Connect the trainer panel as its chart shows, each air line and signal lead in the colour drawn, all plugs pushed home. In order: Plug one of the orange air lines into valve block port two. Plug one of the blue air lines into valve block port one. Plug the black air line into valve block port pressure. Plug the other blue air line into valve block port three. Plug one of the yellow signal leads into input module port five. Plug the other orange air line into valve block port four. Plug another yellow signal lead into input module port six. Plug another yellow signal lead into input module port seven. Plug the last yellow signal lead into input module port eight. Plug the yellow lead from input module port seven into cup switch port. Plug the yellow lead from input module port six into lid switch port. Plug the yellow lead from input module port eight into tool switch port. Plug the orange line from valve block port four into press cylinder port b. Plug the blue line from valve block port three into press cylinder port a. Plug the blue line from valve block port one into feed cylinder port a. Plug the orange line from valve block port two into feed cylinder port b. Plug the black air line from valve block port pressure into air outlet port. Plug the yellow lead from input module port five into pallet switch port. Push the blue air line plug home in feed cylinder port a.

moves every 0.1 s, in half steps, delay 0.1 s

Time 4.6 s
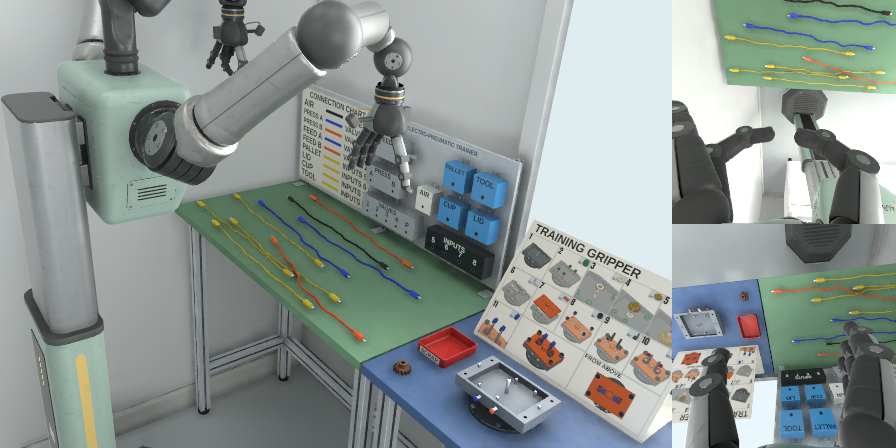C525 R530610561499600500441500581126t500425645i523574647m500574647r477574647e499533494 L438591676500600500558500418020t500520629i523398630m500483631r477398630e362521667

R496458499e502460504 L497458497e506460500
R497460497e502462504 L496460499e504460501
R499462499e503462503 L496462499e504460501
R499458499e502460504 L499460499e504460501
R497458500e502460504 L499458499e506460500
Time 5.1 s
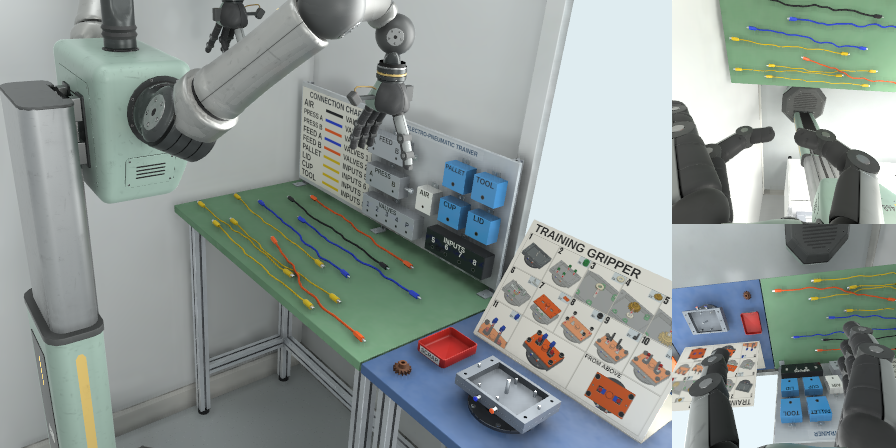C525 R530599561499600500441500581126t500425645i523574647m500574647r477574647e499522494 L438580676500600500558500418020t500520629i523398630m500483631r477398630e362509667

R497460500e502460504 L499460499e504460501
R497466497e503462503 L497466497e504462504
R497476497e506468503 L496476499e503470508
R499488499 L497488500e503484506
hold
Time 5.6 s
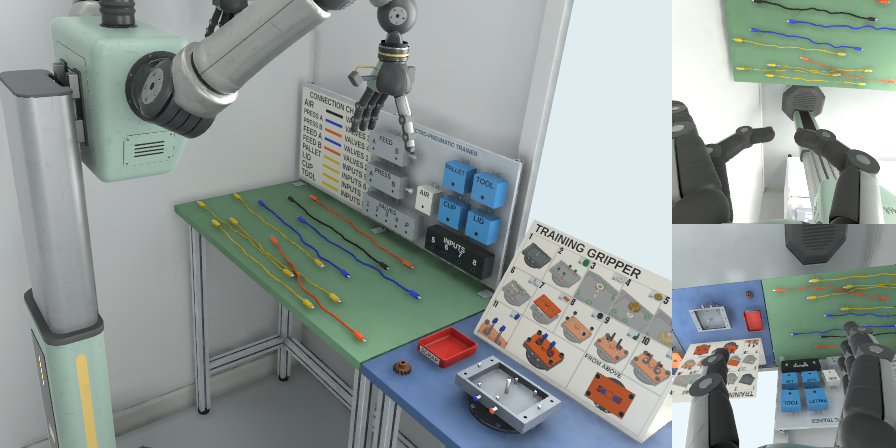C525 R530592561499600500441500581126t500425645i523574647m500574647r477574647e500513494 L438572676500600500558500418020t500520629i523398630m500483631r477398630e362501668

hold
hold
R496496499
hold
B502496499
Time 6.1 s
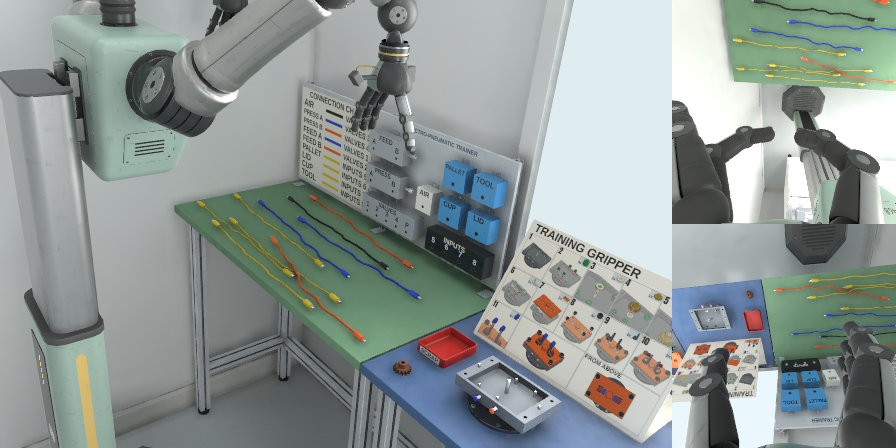C525 R530592561499600500441500581126t500425645i523574647m500574647r477574647e500513494 L438572676500600500558500418020t500520629i523398630m500483631r477398630e362501668

B505488498
B508478496
B512468494
B516460492
L509496487 B518453491
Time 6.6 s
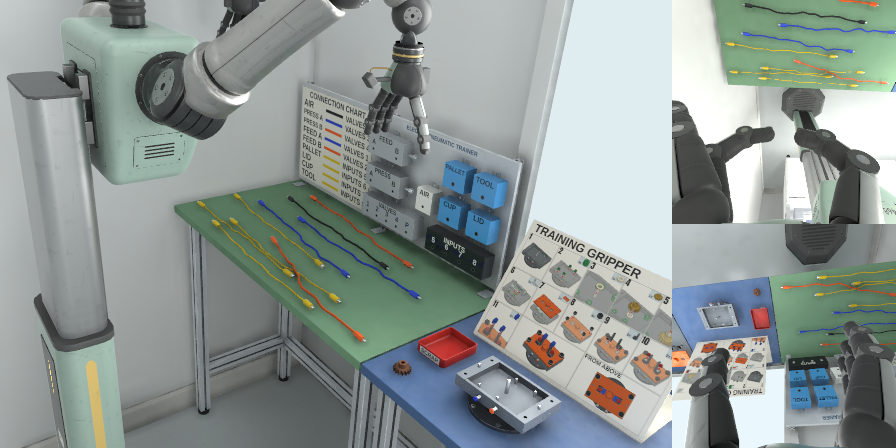C525 R542591551500600499443500582126t500425645i523574647m500574647r477574647e511514484 L452572667501600500556499417020t500520629i523398630m500483631r477398630e377501660

B520446490
B522441489
B523440488
B524439488
B523440488
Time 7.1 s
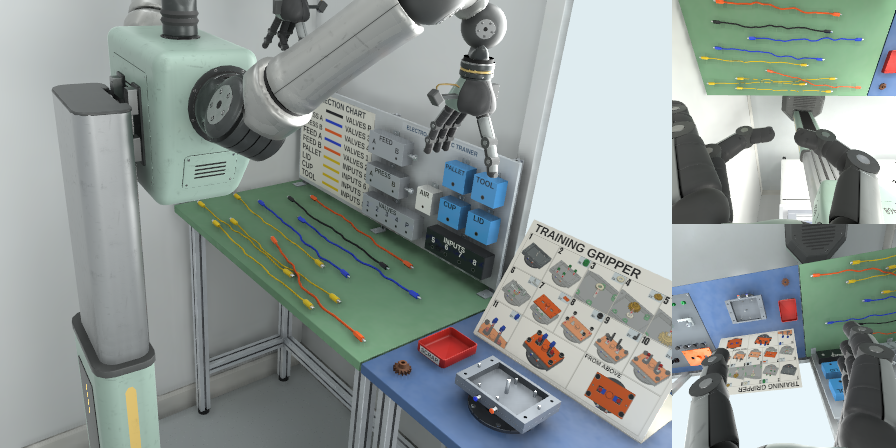C525 R570592525499600500446500584126t500425645i523574647m500574647r477574647e536513459 L485572644500600500553500415020t500520629i523398630m500483631r477398630e409501641

B522441489
B521445490
B519451490
B517457491
B514465493
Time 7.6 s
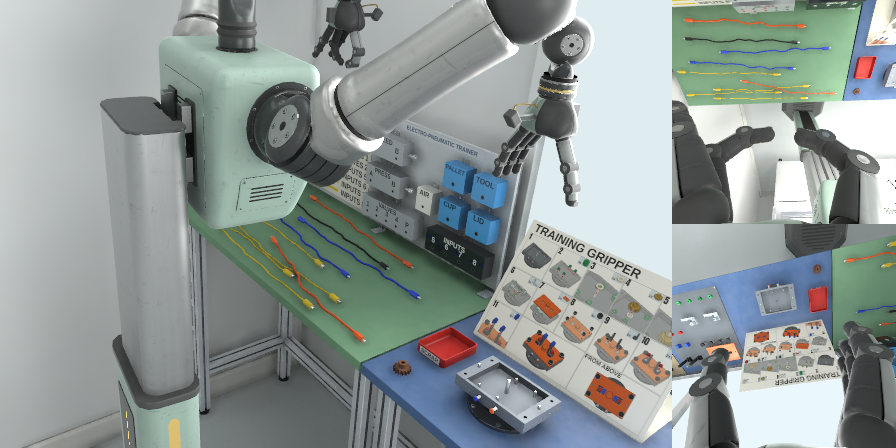C525 R595592499499600500450499586126t500425645i523574647m500574647r477574647e557513436 L515572622500600500549500413020t500520629i523398630m500483631r477398630e438501623

B510474495
B506484497
hold
hold
hold
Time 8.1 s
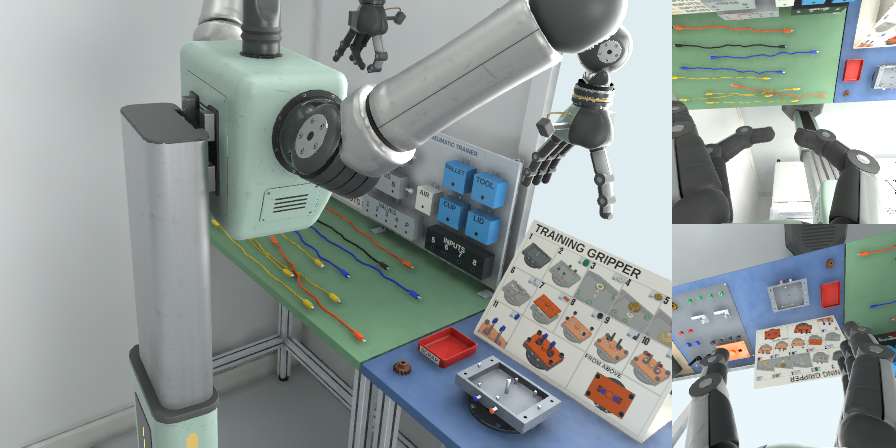C525 R601591494499600500451500587126t500425645i523574647m500574647r477574647e563513430 L521572618500600500548500412020t500520629i523398630m500483631r477398630e445501618

hold
hold
hold
hold
hold
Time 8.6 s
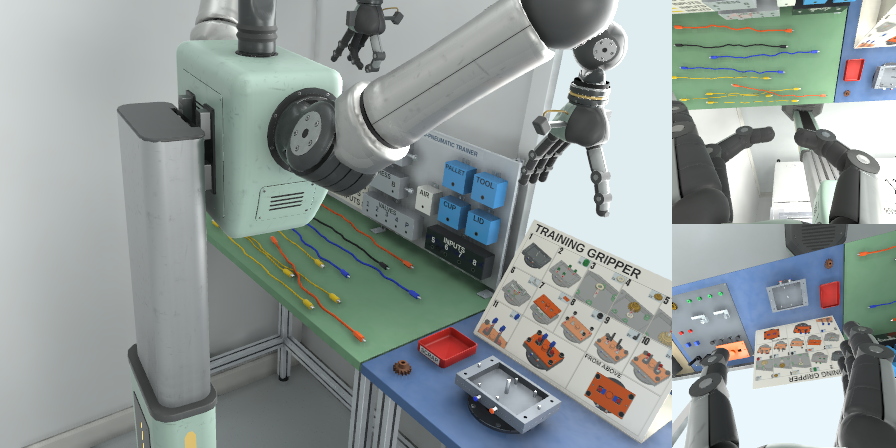C525 R601592494499600500451500587126t500425645i523574647m500574647r477574647e563513430 L522572617500600500548500412020t500520629i523398630m500483631r477398630e445501618

hold
hold
E502500
E518502
E548505
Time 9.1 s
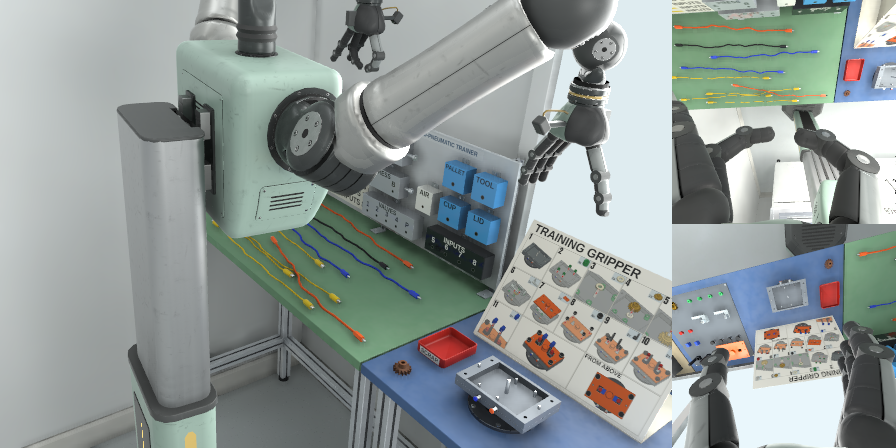C525 R601592494499600500451500587126t500425645i523574647m500574647r477574647e563513430 L521572618500600500548500413020t500520629i523398630m500483631r477398630e445501618

E581508
E606511
E614512
E604511
E577508
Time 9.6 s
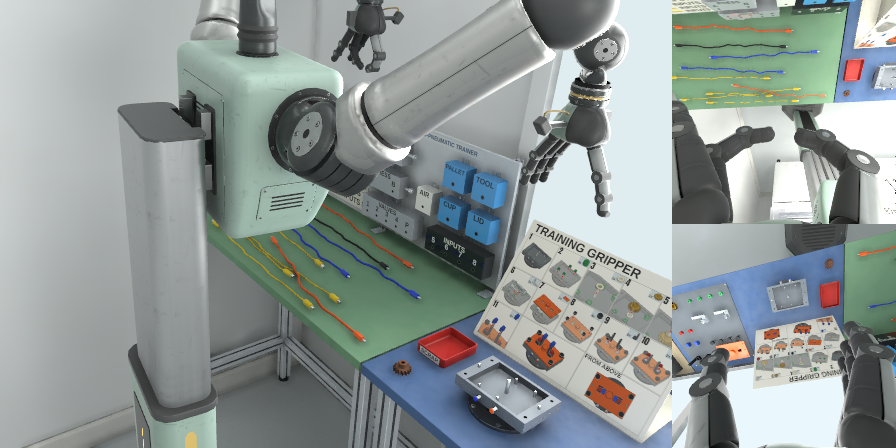C525 R601592494499600500451500587126t500425645i523574647m500574647r477574647e563513430 L522572617500600500548500413020t500520629i523398630m500483631r477398630e445501618

hold
hold
hold
hold
hold
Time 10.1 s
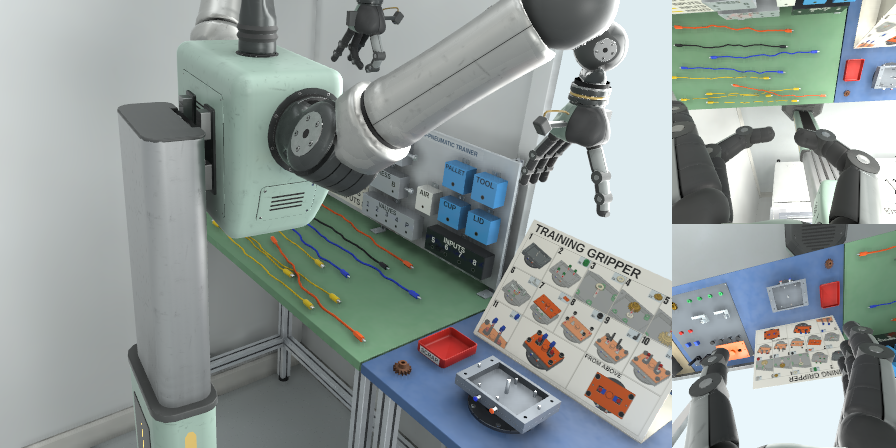C525 R601592494499600500451500587126t500425645i523574647m500574647r477574647e563513430 L522572618500600500548500413020t500520629i523398630m500483631r477398630e445501618

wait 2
L500512500500492500500t500503500m500496500
L503528503500482500500t500505500m500494500
L508548506499468502500t500504500m500495500
L512566507499456502500
L515578509499448502500
